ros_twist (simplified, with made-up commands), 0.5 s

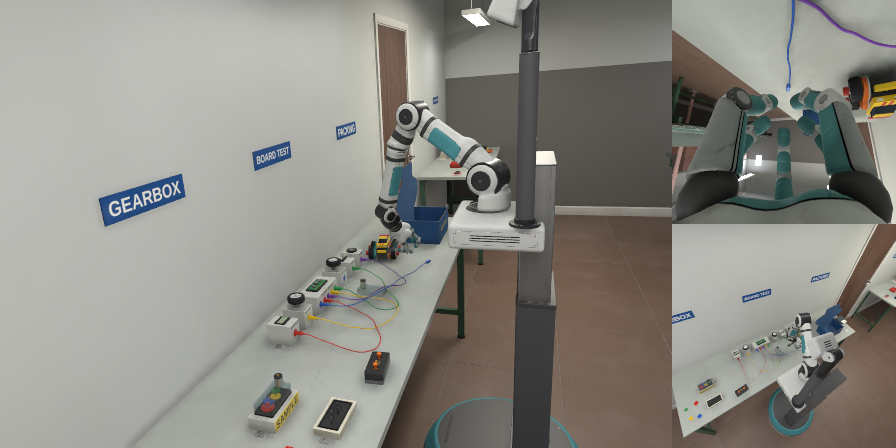R 411 -289 138, -22 -60 -77, 34 -79 52, 36, tips 0 -26 147, 25 -8 147, 16 21 146, -15 21 147, -25 -8 147. Base. Camera -72 1670 843, 37 -89 -28, -93 -37 -8

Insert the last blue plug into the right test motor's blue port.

twist: {linear: {x: 0.000, y: -0.002, z: -0.001}, angular: {x: 0.00, y: 0.00, z: 0.00}}
gripper: {position: 0.037}
thumb: {thumb_x: 0.000, thumb_y: 0.000, thumb_z: 0.000}
index: {index_x: 0.000, index_y: 0.000, index_z: 0.000}
middle: {middle_x: 0.000, middle_y: 0.000, middle_z: 0.000}
ring: {ring_x: 0.000, ring_y: 0.000, ring_z: 0.000}
little: {little_x: 0.000, little_y: 0.000, little_z: 0.000}
cmd_vel: {linear: {x: -0.045, y: -0.159}, angular: {z: -0.013}}
